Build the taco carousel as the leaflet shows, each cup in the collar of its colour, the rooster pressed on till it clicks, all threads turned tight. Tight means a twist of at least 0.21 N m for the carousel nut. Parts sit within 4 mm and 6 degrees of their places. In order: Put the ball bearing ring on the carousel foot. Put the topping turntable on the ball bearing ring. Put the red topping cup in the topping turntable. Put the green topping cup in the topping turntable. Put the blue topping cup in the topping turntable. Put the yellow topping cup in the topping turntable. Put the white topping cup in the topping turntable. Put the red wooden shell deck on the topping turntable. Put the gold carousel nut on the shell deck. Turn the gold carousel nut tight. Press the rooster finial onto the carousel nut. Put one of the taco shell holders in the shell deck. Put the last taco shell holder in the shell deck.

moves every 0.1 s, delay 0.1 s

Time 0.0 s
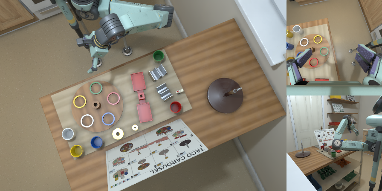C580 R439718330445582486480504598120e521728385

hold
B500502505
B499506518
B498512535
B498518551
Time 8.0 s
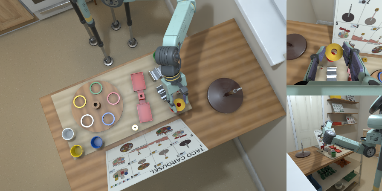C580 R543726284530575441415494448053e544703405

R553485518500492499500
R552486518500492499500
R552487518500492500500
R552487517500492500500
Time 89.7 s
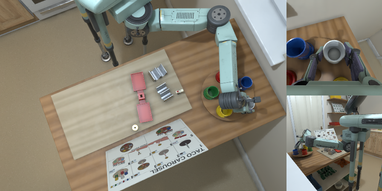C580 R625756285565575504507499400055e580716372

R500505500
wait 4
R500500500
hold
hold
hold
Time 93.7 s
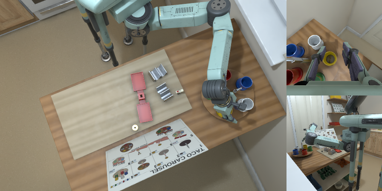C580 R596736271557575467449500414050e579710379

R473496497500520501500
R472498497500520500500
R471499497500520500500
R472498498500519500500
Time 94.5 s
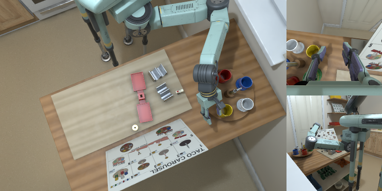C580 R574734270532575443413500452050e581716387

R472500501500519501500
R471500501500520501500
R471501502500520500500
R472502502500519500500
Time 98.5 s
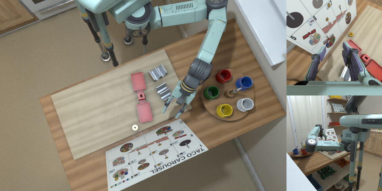C580 R529739275465575445416501555050e581720390

R476507509500518501500
R476508509500518501500
R477509510500518500500
R478509511500518500500
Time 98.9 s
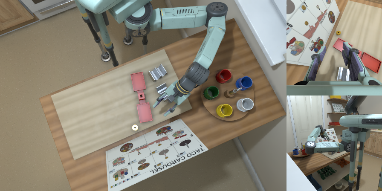C580 R519742279451575456433500575050e582727384

R478509512500518500500
R479511513501518500500
R480512514501518500500
R479515518500519500500
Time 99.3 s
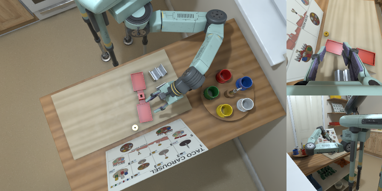C580 R510746284442576470455500589050e583733378

R478517521500518500500
R480520523500514500500
R483521524500510500500
R489517520500506500500
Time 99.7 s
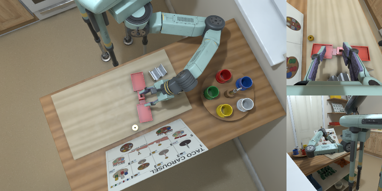C580 R501755294436576485478501598050e583742376

R494510513
R498505506501501500500
hold
hold
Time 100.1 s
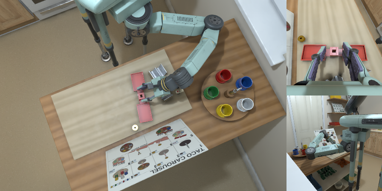C580 R499758298436576487480500598050e582744378

hold
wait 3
R499505500
R498510499
R496516499
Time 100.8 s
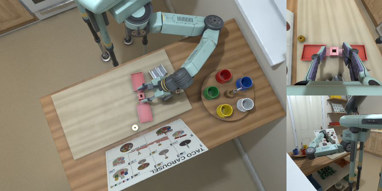C580 R499758298436576487480500598050e582744378

R495519499
R496516499
R498511500500500500471
R499505500
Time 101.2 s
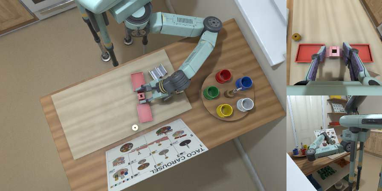C580 R497765297436575487481500598050e582748378

R500502500
R500501500
hold
hold
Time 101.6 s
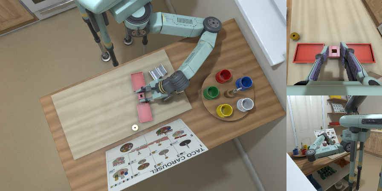C580 R497767297436576487481500598032e582749378

hold
hold
R500494500
R501486499
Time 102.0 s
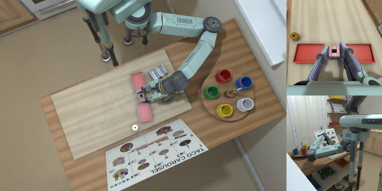C580 R497767297436576487480500598031e582748378

R504473497500498500500
R508461496500496500500
R515455495500491500500
R521453494500485501500
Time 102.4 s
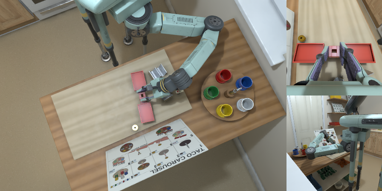C580 R499756296436576486478500597031e583743377

R527456494499482501500
R530461495499481500500
R534466495500481500500
R536469496500481500500e496476527
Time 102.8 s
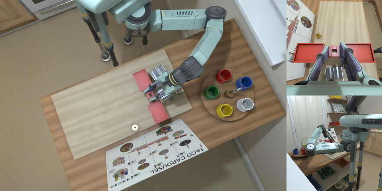C580 R510738294442576470455500589031e583732384

R539471496500480500500
R540474497500480500500
R542477498500480500500
R544478498499480500500
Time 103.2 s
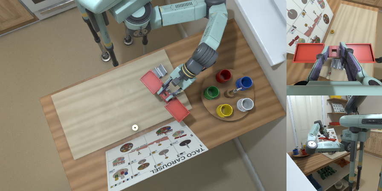C580 R528725292454576454429500570031e580721398

R544481499500481500500
R544482499500481500500
R545484499500481500500
R546485500500480499500
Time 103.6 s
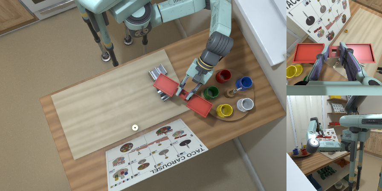C580 R544718292466575444414499551031e578716404

R547488501500480499500
R547489501500480500500
R547491502500481500500
R549493503500480499500
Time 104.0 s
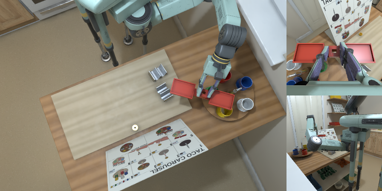C580 R563712292483576437403499525031e575711409

R548495504499481499500
R549497505499480500500
R550501506500480500500
R549504508500481499500
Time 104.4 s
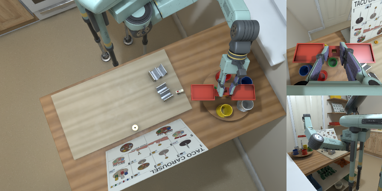C580 R584710294502575434400499496031e572706413

R546510511500485499500
R539515513500490500500
R526516511500495500500
R512512508
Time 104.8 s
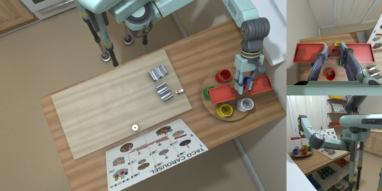C580 R603714298516575436403500475031e570706415

R504506505
hold
hold
hold
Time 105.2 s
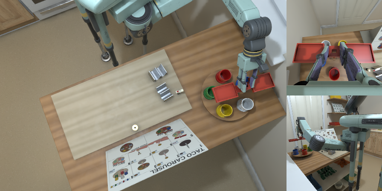C580 R607717300517575437404500473031e570708417

R499500500
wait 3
R500503500
R500506499
R500508499
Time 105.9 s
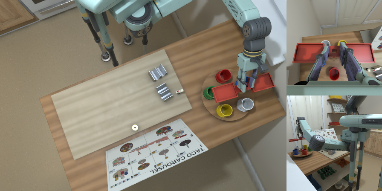C580 R607718300517575437404500474031e571709417

R500509500
R500510501
R500512500
R500513500
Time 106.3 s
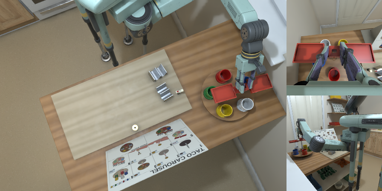C580 R607722300517575437404500474031e571711419

R500512500
R500511500
R500509501
R500507500
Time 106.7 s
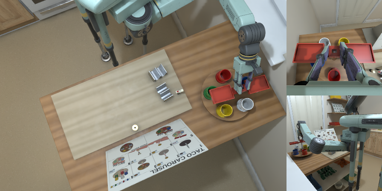C580 R607726300518575436404500474031e571713420

R500507500502500501500
hold
hold
hold
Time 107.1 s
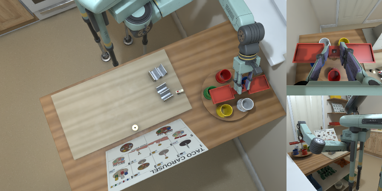C580 R607726300518575436404500473031e571713420

R500501500
R500496500
R500494500
hold
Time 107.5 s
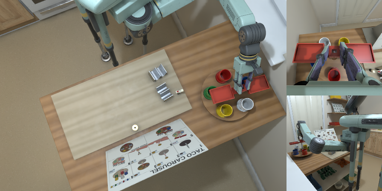C580 R607726300517576437404500474031e571712419

hold
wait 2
R500500500
R501502499
R501504499
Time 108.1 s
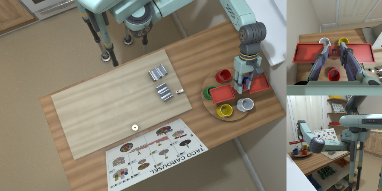C580 R607725300517576437404500474031e571712419

R500505500
R500506500
R500506500
hold
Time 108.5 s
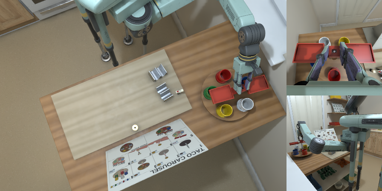C580 R607727300517576437404500474031e571712419

hold
hold
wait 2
R501504499
R501508499
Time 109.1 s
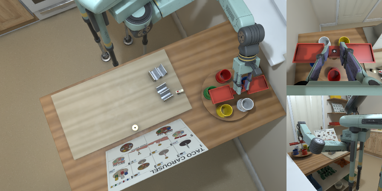C580 R607728300517576438404500473031e571713419

R501513499
R500515499
R500514499
R501511499
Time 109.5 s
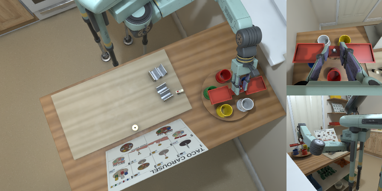C580 R607733300517576437404500473031e571716420

R501507499
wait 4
R500500500
hold
hold
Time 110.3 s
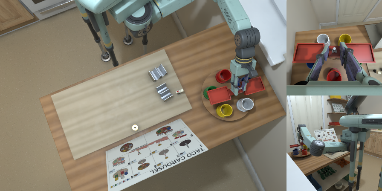C580 R607735300517576437404500473031e571716421

hold
R500500500500500500514
hold
hold
hold
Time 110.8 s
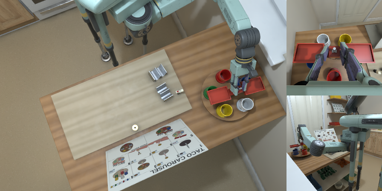C580 R607735300517576437404500473042e571716421

hold
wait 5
R500499500
hold
hold
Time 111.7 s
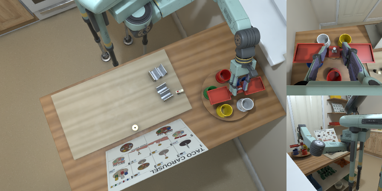C580 R607735300517576437404500473045e571716421

hold
R499496503
R498491507
R496482511
R492474512500499500500
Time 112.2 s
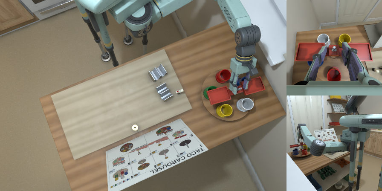C580 R606731303517576437404500473045e570715422

R481467509499498500500
R469464504499497501500
R458469497499496503500
R450480490499496505503
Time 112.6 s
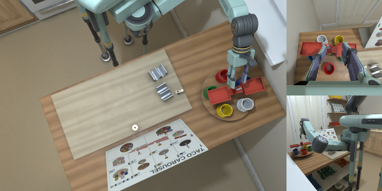C580 R594717305519575437405498469045e566706425

R447492484499495507500
R445498481498495508500
R447505479498495508500e506495485
R448509479498496508500e511501480
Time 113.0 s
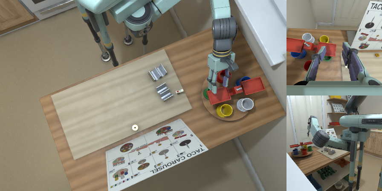C580 R574715299517576437408489463048e564700423

R450512477498496508500e516506474
R449514477498496508500e514502471
R450516477499496509500e516504466
R450519476500495509500e514500462
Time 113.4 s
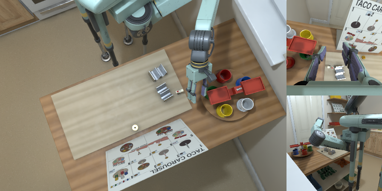C580 R553720289512576436412478457048e569700413

R452520476503495509500e513499453
R452521477507495509500e512500442
R455521479512495509500e511505430
R460521481516495508500e505505427
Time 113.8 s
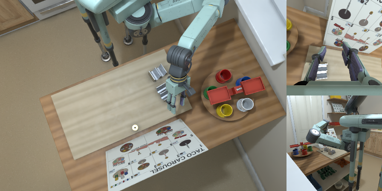C580 R531730278506583444420470448048e576701385

R463521482518495507500e499505428
R465520483518495505500e491501432
R467520484518495504500e487506434
R467521485518495503500e483506438
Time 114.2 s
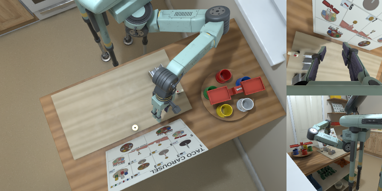C580 R517737272502593465426478437048e574702363

R466523484518495503500e477502442
R465524483517494502500e473498447
R462529481515494501500
R462532481512494501500
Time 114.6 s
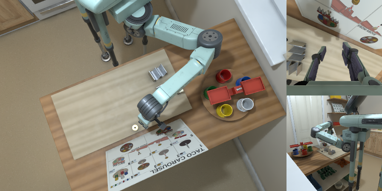C580 R501749264501600493433495426048e562703333

R467534483508495501500
R473533486503497500500
R483525490500499500500
R491516495
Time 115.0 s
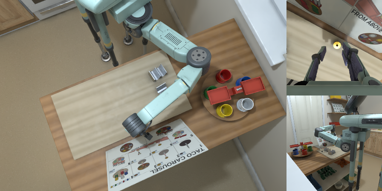C580 R490761258501600501437501423048e554706321

R496508498
hold
hold
hold
hold
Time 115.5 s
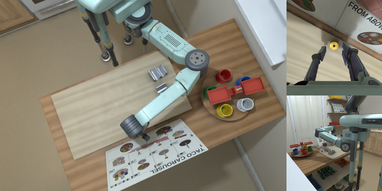C580 R488764257500600500437501423048e553708319

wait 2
R501504500
R501509500
R500515500
R500517500
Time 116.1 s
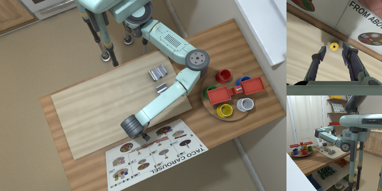C580 R489767257500600500437500423048e554710319

R500515500
R500509500500499500470
R500505501
hold
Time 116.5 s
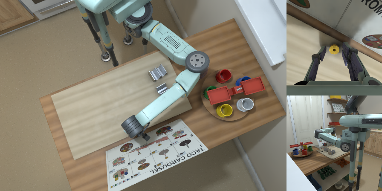C580 R488772257500600500437501422046e554711319

R500501500
hold
hold
hold
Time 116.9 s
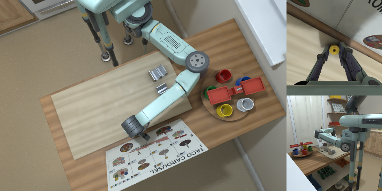C580 R488772257500600500437501422028e554712319

hold
R500494500
R501487501
R507481506499499500500
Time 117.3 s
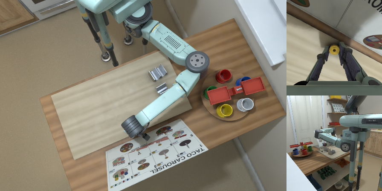C580 R488771257500600500437500422028e554710319

R516477512499497500500
R527473518497491500500e521489530
R537471521494485500500
R544471521488479500500e531487554
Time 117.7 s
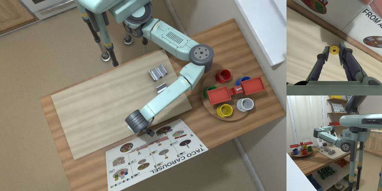C580 R495762262500600498442498418028e559707326

R546471520482474500500e533499559
R546472519478473500500e531505563
R547474519475473499500e524502567
R549474519474473499500
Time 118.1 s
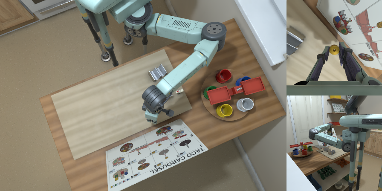C580 R513750270505597474472476407028e572705351

R549475519476473499500
R550475518480474500500
R551476518485474502500
R551477519492475505500
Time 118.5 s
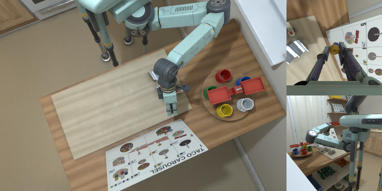C580 R534740278521582448507445417028e578705379

R551478519498474508500
R551479519504474512500
R551480519509473515500e496490505
R550482519514474518500
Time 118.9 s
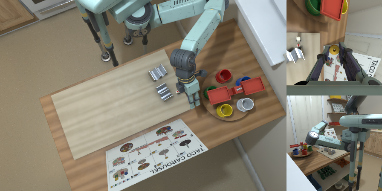C580 R555730286531583453543444429028e577705392

R550484518516474520500e492478490
R550484518517474521500e491476485
R550485517515474519500e494483478
R553487515513473517500
